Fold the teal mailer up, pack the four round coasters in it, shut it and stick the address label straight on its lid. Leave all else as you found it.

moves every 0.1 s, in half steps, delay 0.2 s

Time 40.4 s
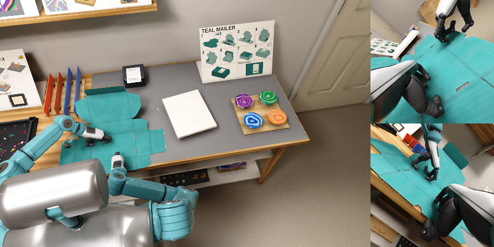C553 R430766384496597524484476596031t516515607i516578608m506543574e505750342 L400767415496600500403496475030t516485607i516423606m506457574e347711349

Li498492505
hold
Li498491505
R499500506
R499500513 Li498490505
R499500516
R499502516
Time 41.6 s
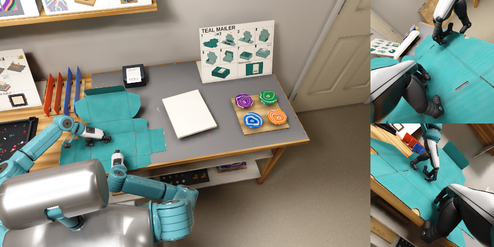C553 R430765386496597524483476596032t515513608i516578608m506543574e505749343 L400767415497600500403497475030t515484607i516422607m506457574e347711349

R498484511t502504498
R498480511t502505498
R496476512
R497470517t502504498
R496466522
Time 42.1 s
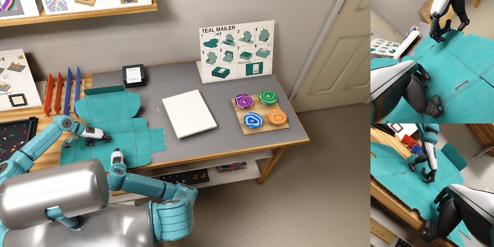C553 R430761387497597524483476596031t515515608i516578608m506543574e503748344 L399767415497600500403497474030t515484607i516422607m506457574e347711349

R494466526e487484526 Li498489505
R493468529t503503498
R494470533t503503498
R493476536
R492486537
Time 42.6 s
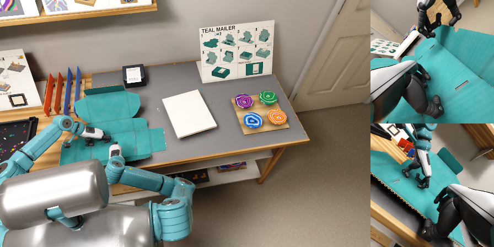C553 R429752393496597524484476596028t516518606i516578608m506543574e500745350 L399766415497600500403497474031t515484607i516421607m506457574e347711349

R491494540t502500499
R492504545
R492514552t501498500
R493516553
R495514552t499498500
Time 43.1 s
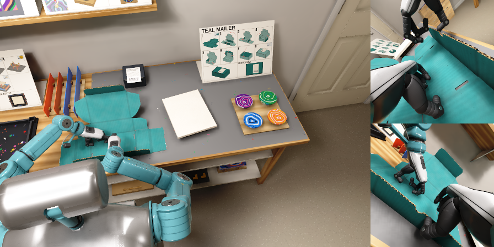C553 R427752402496597524484476596028t518518606i516578608m506543574e498742353 L399766415497600500403498474031t515484607i516421608m506457574e347711349

R494518551
R494524548e500490510
R496522537t498499500
hold
R501508509t498500499 Li498490504
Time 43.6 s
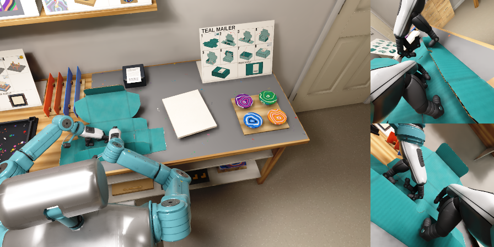C553 R425756413496597524484476596031t517515607i516578608m506543574e497740356 L399766415497600500403497474031t515484607i516421608m506457574e347711349

hold
Rt498501499
R503506505
R506496488 Li498491504
R510484472t498501499
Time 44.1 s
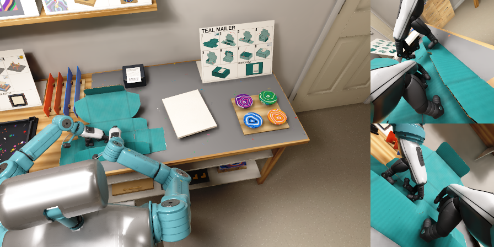C553 R425756413496597524484476596031t516515607i516578608m506543574e496740356 L399766415497600500403498474031t515484607i516421608m506457574e347711349

R514474461
R520468462
R531454474
R535444488
R524460496
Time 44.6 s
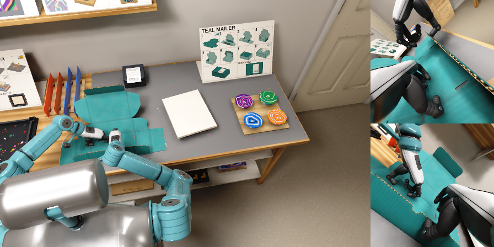C553 R430746404496597524484475596030t515516607i516578608m506543574e499741355 L399766415498600500403498475031t515484607i516421608m506457574e347711349

Rt501499500
R502500503
hold
R501502502
hold
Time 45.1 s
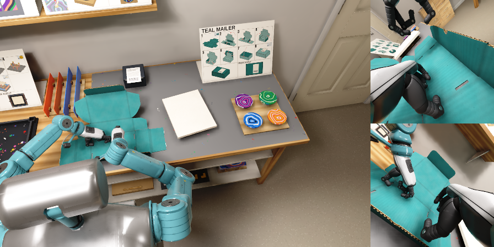C553 R433742404496597524484476596030t516516607i516578608m506543574e500739356 L399766415497600500403498475031t515484607i516421608m506457574e347711349

R511500495496494498500t499494508i499506508e518494505
R533496484488482494500t499491514i499511517
R549494476484472491500t500486515i500514515
R553494471483468490500t499483510i501512509 Li498491504
R553494471482468488500t501484503i501512501
R553494471482468488500t501488499i500511498
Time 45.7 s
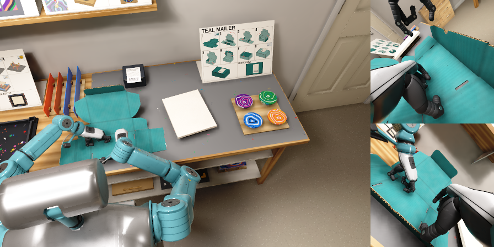C553 R441741398499599515467486593054t515500624i515595625m506543574e510737357 L399766415497600500403498475031t515484607i516421608m506457574e347711349

R553494471480470489500t500493498
R553494471480470489500e552478501
R552494474482468488500e563462507
R552494474482468488500e572446509
R551492472480470489500e568444504
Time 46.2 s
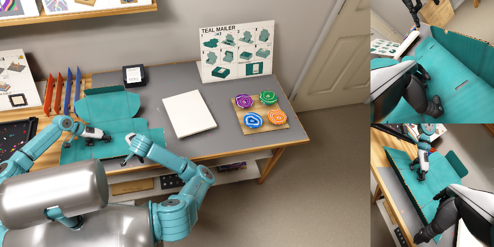C553 R454739390506600501443503582070t515488623i515603625m506543574e525732357 L399766415498600500403498475031t515484607i516421607m506457574e347711349

R553494471480470489500e564446497
R551498472480470489500e558452492
R549504476483472490500e547466487
R536522485487478492500
R517544500492488496500
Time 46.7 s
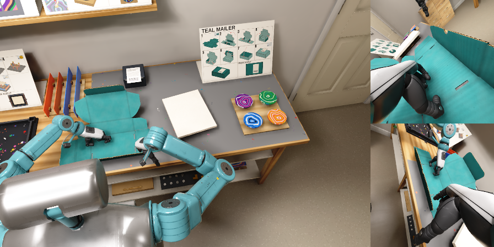C553 R469738381519597488423522559071t515488623i515603624m506543574e541719356 L399766415497600500403498475031t515484607i516421607m506457574e347711349

R504560512
R499564516
R493548529
R485516556
R478494571
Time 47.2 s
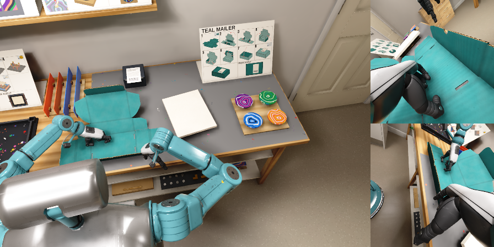C553 R471750382521597486420526554071t515488623i515604624m506543574e542723351 L399766415497600500403498475031t515484607i516421607m506457574e347711349

R475488566
R469492553
R458494541i500504499
R447498529498500497500i500505498
R442502518492500488500
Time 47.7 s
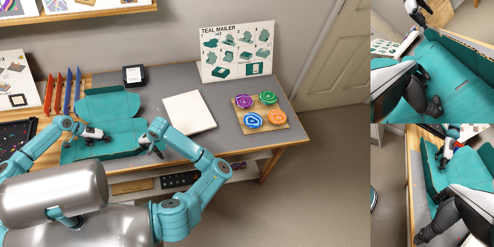C553 R464749398522597485420526554070t515488623i515603625m506543574e531722361 L399766415497600500403497475031t515484607i516421607m506457574e347711349

R442506508489500484500i500504498
R443508495486500480500i501504499
R451512482489500481500
R463512475491500484500i501501500e462484519
R476512475493500490500i501499500e482484512
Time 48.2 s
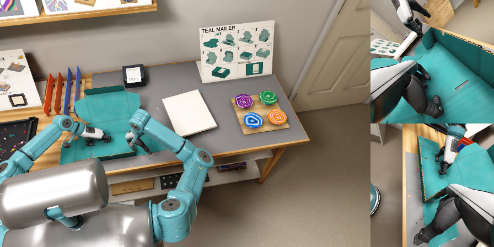C553 R451750399533591477425541551073t515488623i515608623m506543574e512720370 L399766415497600500403497475031t515484607i516421607m506457574e347711349

R488510482
R495508489i500499500
R499504496 Li499491504
R510498518504500509500i500499500
R525492551513500523500
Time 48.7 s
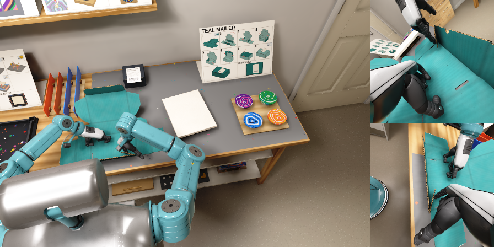C553 R446752393539588474427547550072t515488623i515607623m506543574e510719371 L399766415497600500403498475031t515484607i516421607m506457574e347711349

R544488574518500526500i501499500
R557490582516500523500i500500501
R567496583510500515500
R578502582 Li499492504
R580506581
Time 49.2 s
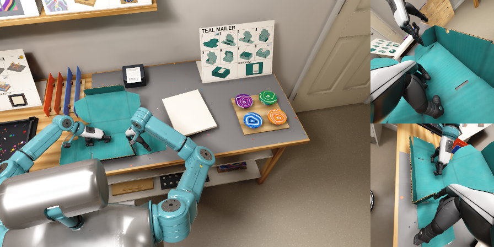C553 R455750409523596484421528554072t515488623i516607623m506543574e523718367 L399767415497600500403498475031t515484607i516421607m506457574e347711349

R577508583
R553510587
R520514596
R486516592
R466516582
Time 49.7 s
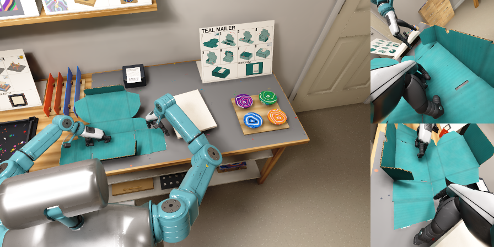C553 R473751431521597485420526555072t515488623i515605624m506543574e521712371 L399767415497600500403497475031t515484607i516422607m506457574e347711349

R451512553
R438506519
R443496491
R470484470
R492478457
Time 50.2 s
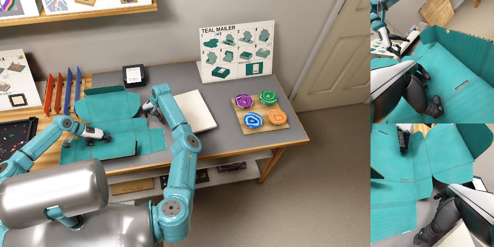C553 R461753443521596485420526554072t515488623i515605624m506543574e503707377 L399767415497600500403497475031t515484607i516421607m506457574e347711349

R496476449
R488482447
R475488449
R463496457
R455504463i502500500
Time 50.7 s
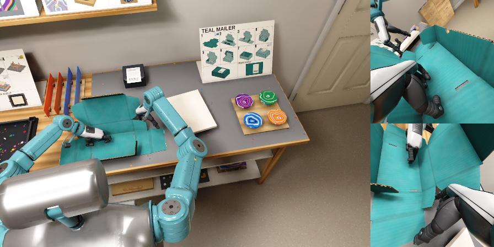C553 R458748432522597486421526555072t515488623i514606624m506543574e512712374 L400767415497600500403497475031t515484607i516422607m506457574e347711349

R450514474498498501500 Li498491505
R447522486i503503499
R447528498i505508498
R459528511i503509497
R473526517i502508497
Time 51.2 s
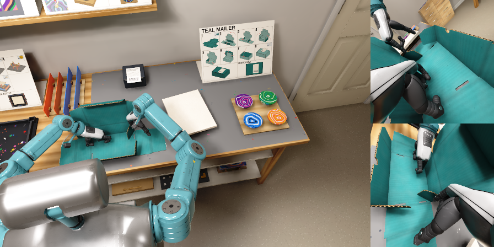C553 R447750424521597485421526555069t515488623i515600626m506543574e506715373 L400767415497600500403497475030t515484607i516422607m506457574e347711349

R483520514
R491512511i500506498
hold
Ri499506497
Ri498504498
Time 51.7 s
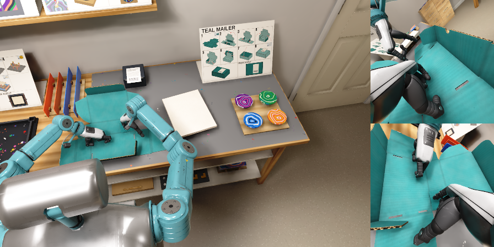C553 R441755427521597485420526555072t515488623i517607624m506543574e501715374 L399766415497600500403497475031t515484607i516422607m506457574e347711349

Ri498502499
hold
hold
R501504502i499501499
Ri499500500 Li499490504
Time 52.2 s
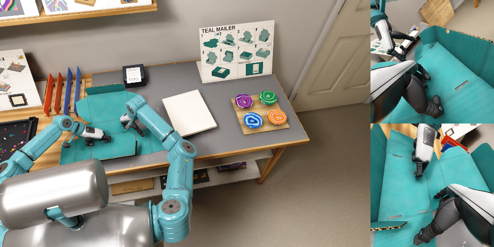C553 R441754427521597485420526554073t515488623i516609623m506543574e502715374 L399766415497600500403497475031t515484607i516422607m506457574e347711349

Ri499499500
hold
hold
Ri500499500
hold
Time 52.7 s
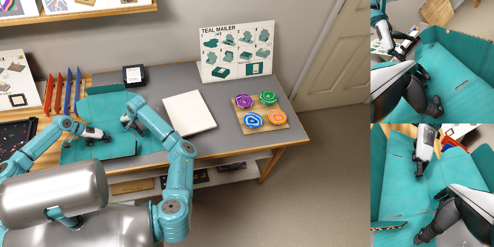C553 R441755427521597486420526554072t515488623i515607623m506543574e502715374 L399767415497600500403497475031t515484607i516421607m506457574e347711349

Ri500499501
hold
hold
hold
hold
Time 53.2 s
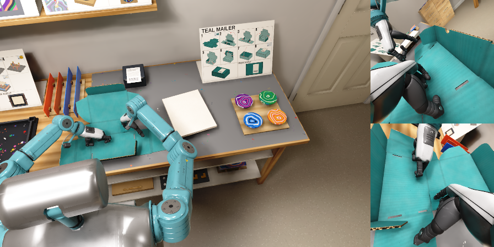C553 R442755427521597485420526555072t515488623i515606624m506543574e502715374 L399767415497600500403498475031t515484607i516421607m506457574e347711349

hold
Li499491505
Ri501500500
hold
hold
R499504503
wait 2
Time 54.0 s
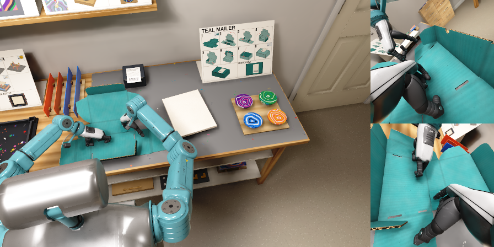C553 R442755427521597486420526555071t515488623i516605624m506543574e502715374 L399766415497600500403498475031t515484607i516422607m506457574e347711349

hold
Ri500500499
hold
Ri499499500
Ri499498500
Ri499496501
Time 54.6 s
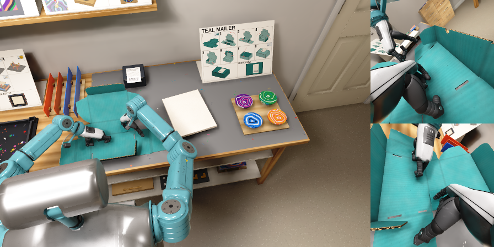C553 R441755427521597486420526555071t515488623i516605623m506543574e502715374 L399766415497600500403498475031t515484607i516422607m506457574e347711349

Ri500495501
Ri500495502
Ri500495502
Ri500495502
hold
